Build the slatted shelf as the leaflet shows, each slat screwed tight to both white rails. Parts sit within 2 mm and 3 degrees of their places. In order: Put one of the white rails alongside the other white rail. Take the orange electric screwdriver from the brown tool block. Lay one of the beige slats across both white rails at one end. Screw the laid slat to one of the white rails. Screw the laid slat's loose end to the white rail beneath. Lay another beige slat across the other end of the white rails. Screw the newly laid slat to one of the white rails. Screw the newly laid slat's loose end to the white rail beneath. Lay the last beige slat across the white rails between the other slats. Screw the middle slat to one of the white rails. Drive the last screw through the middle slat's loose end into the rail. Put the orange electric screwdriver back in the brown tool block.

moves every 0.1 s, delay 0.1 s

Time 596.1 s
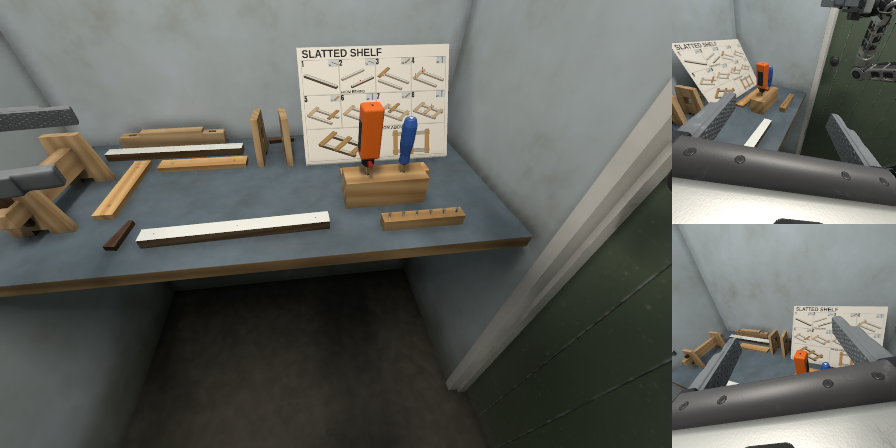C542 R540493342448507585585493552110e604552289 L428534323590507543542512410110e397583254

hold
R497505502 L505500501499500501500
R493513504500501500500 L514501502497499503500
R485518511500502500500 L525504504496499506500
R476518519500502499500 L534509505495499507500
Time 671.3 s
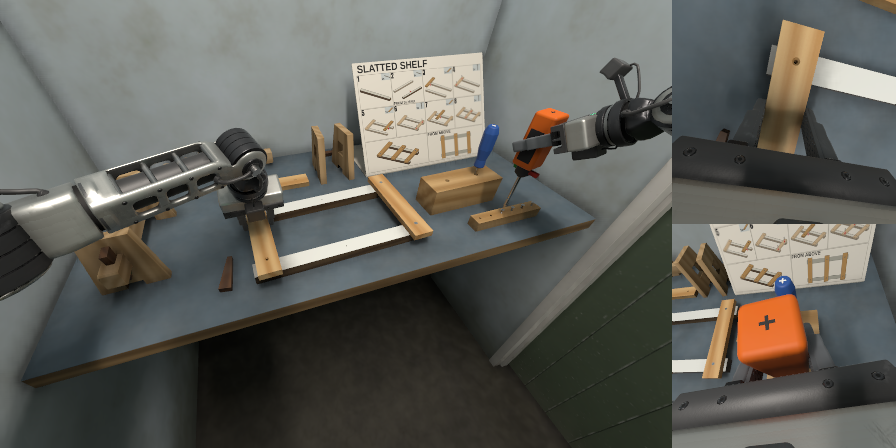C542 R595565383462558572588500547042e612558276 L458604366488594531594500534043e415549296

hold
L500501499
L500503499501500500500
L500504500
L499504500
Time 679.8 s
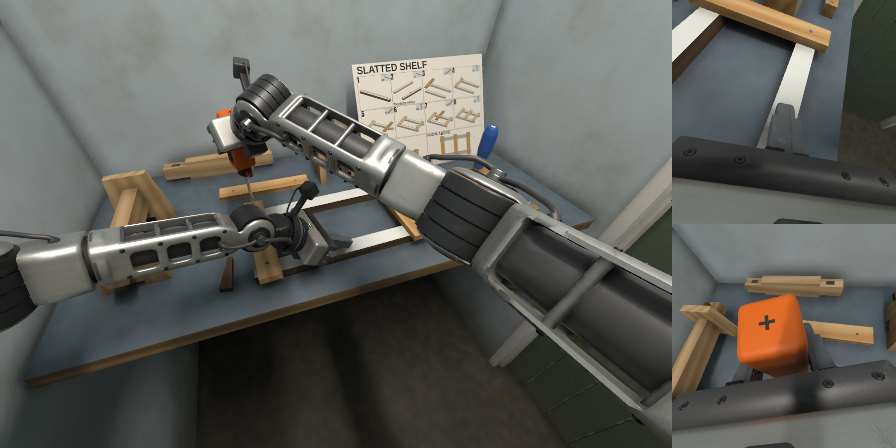C542 R449565384449557565579500562042e534547307 L507606354573556539547500412000e410557292

R501509501
R501510501 L499505500
R501511501
hold
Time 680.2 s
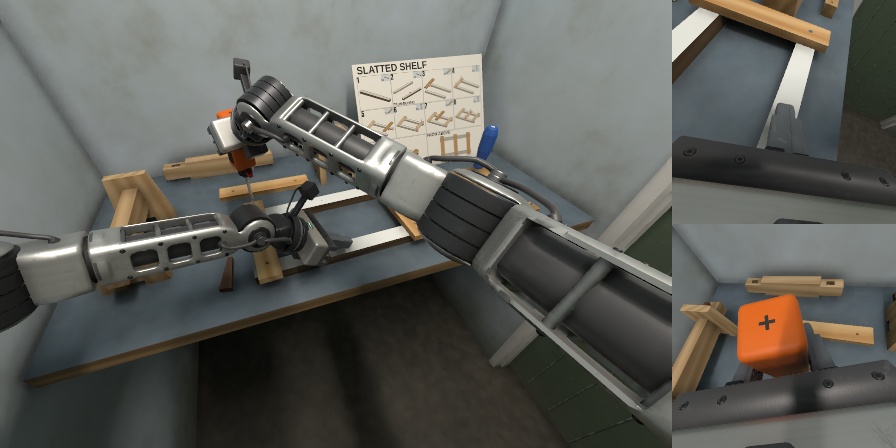C542 R449565384449557565579500562042e534547307 L507606354573556539547500412000e410557292

R501512502
hold
hold
hold
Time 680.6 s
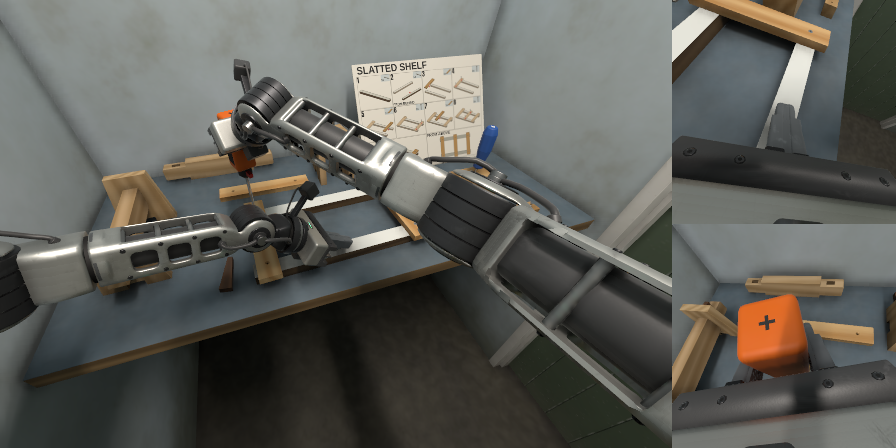C542 R449565384449557565578500562042e535547307 L507606354573556539547500412000e410557292

R501513501
R501514501
R501515502 L499505501
R501516502
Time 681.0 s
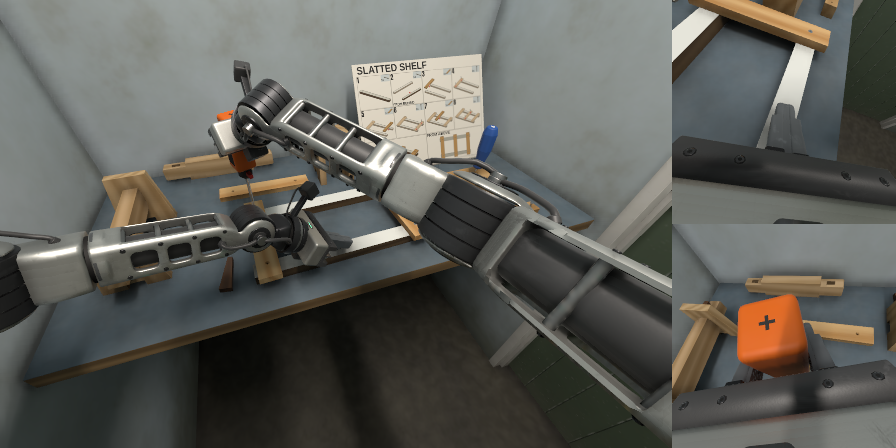C542 R449566384449556565578499562042e535548307 L507606354573556539547500412000e410557292

R501516502
R502516502497501499500
R502516502
R501516502
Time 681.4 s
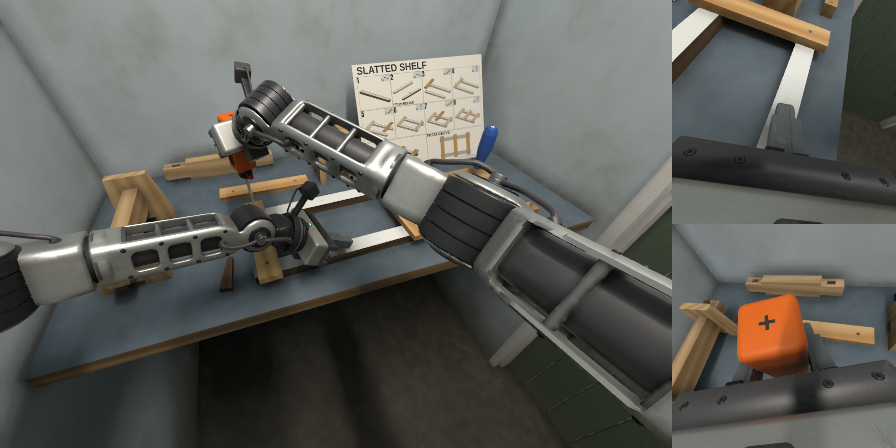C542 R449566384448556565578499563042e535548307 L507606354573556539547500412000e411557292

R501516502
R501516502
R501516502
R501516502
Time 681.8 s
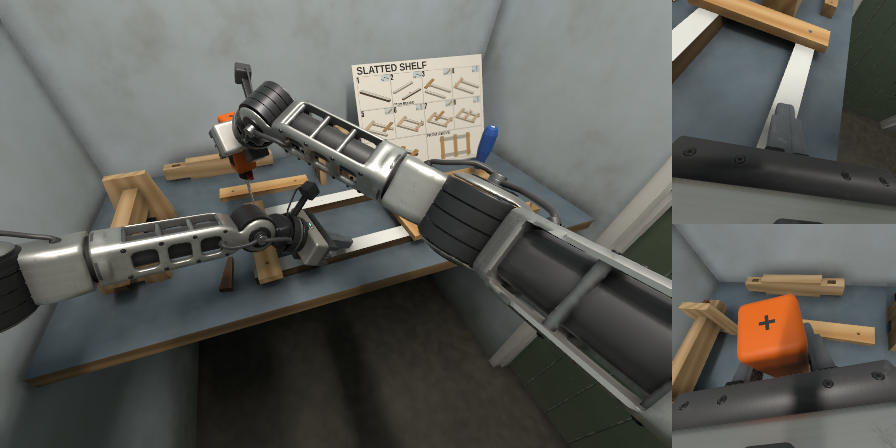C542 R449566384448556565578499563042e535548307 L507606354573556539547500412000e411557292

R501516502
R501516502
R502516502
R502516502
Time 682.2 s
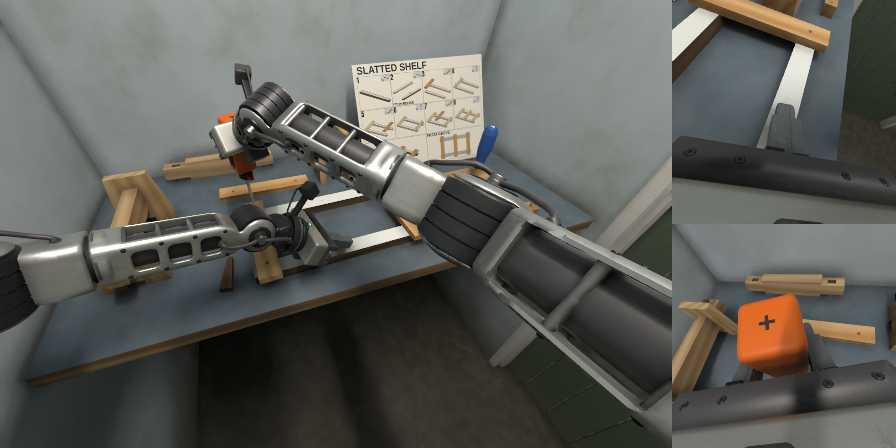C542 R449567384448556565578499563042e535548307 L507606354573556539547500412000e410557292

R502516502
R501517502
hold
hold
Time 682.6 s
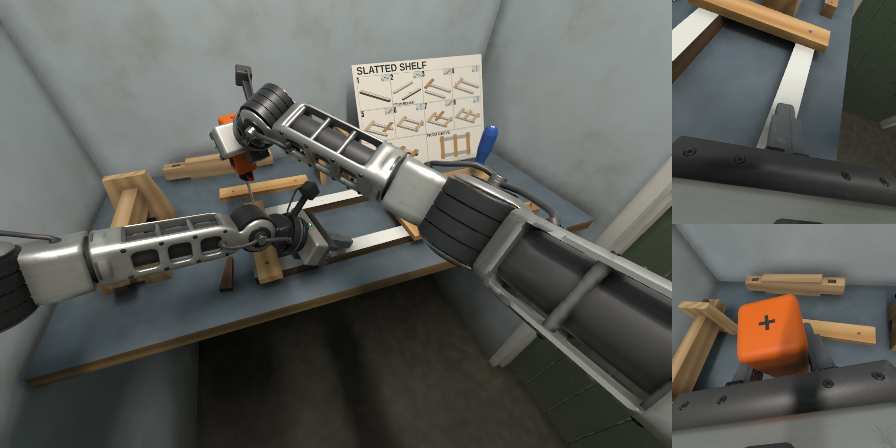C542 R449567384448556565578499563042e535548307 L507606354573556539547500412000e410557292

R502517502
hold
hold
R501517502
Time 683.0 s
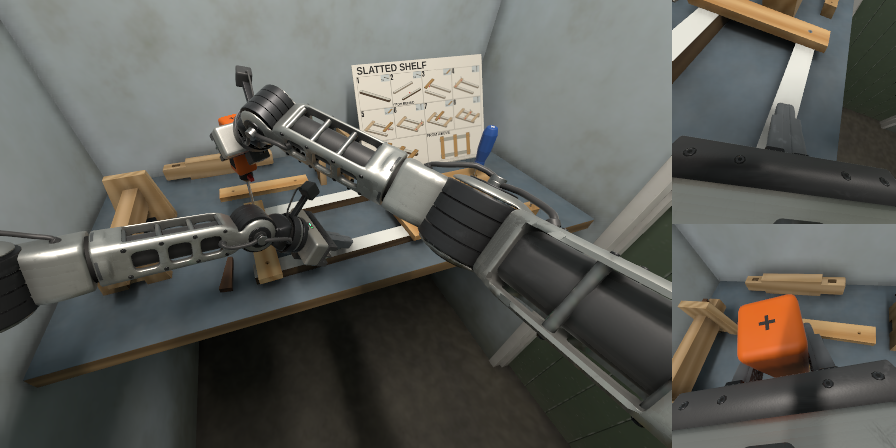C542 R449567384448556565578499563042e535549307 L507606354573556539547500412000e410557292

hold
R501517502
hold
R502517502
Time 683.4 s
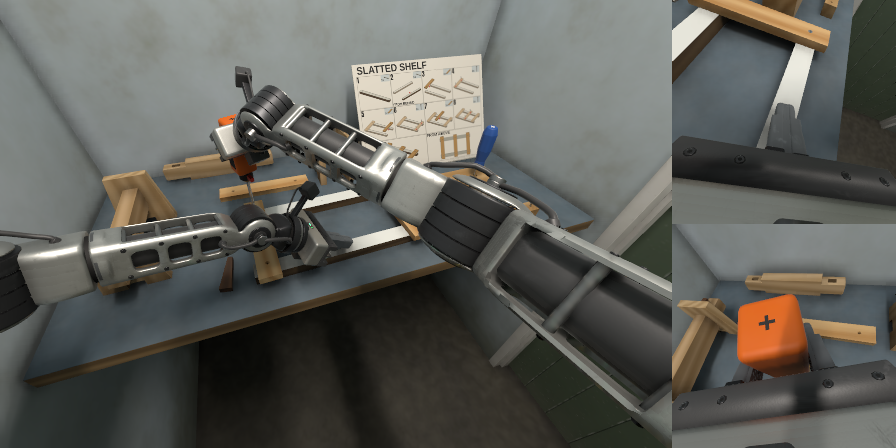C542 R449568384448556565578499563042e535549307 L507606354573556539547500412000e410557292

R502517502
hold
R501517502
hold
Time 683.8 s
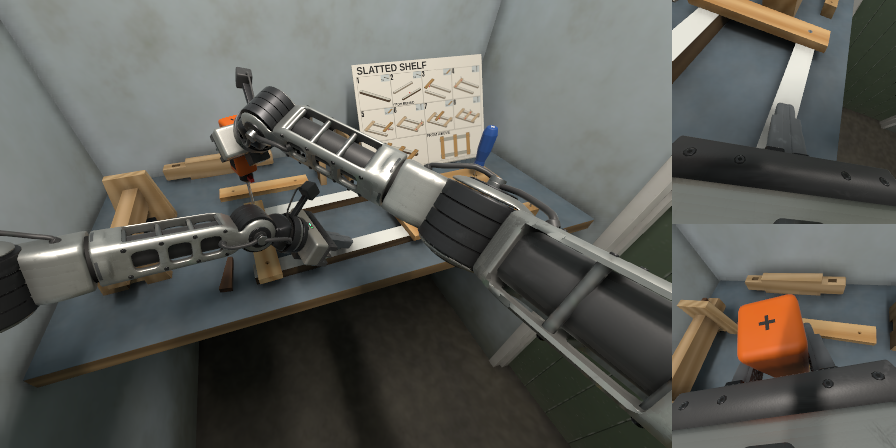C542 R449568384448556565578499563042e535549307 L507606354573556539547500412000e410557292

hold
hold
hold
hold
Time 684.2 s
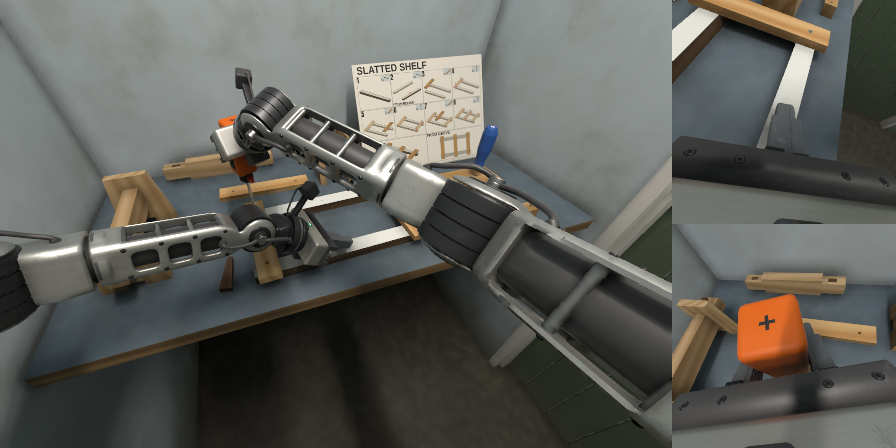C542 R449568383448556564577499563042e535549307 L507606354573556539547500412000e410557292

hold
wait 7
R501512503
R501508503
R500505503 L498504500
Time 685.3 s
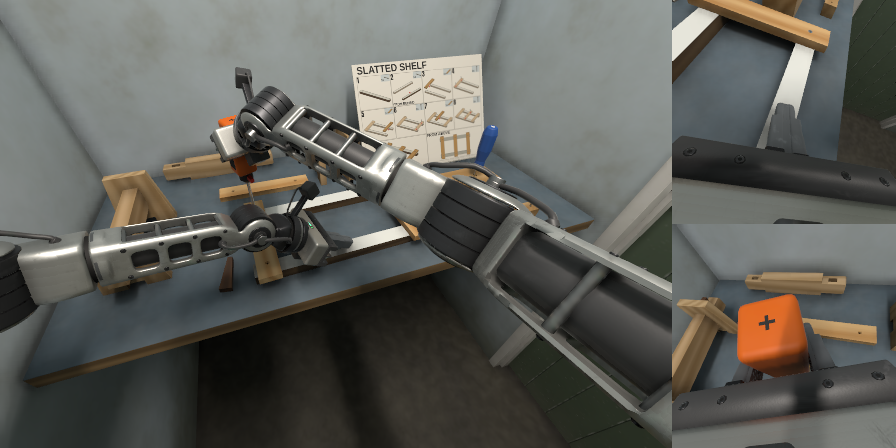C542 R449568384448557564578499563042e535549307 L507606354573556539547500412000e411557292

R500500502
R500492501
R501482500
R507471499
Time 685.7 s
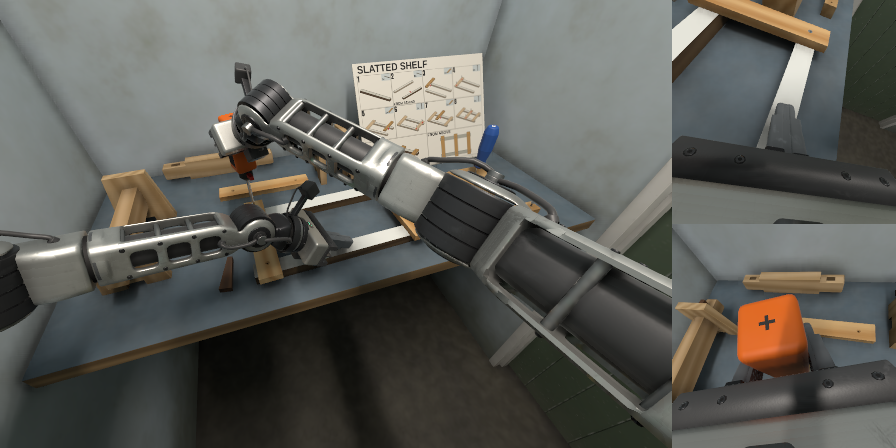C542 R449566384450558564579500561042e534547306 L508606354573556539547500412000e410557291

R516468498
R529470496
R539473494
R545477493
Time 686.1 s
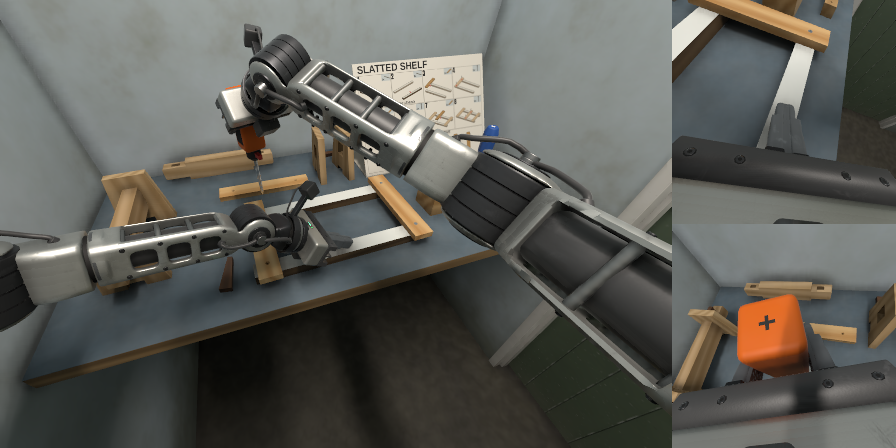C542 R456555383450558564579500562042e541543309 L507606354573556539547500412000e411557292

R547481493
R547484492
R547486493
R543489493
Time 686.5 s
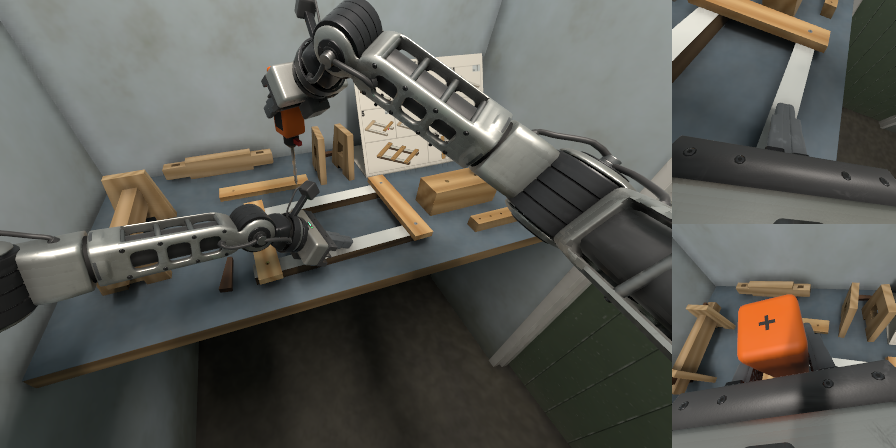C542 R476546379450558564579500562042e560544310 L507606354573556539547500412000e410557291

R538492494
R531495495
R525497497
R518500498
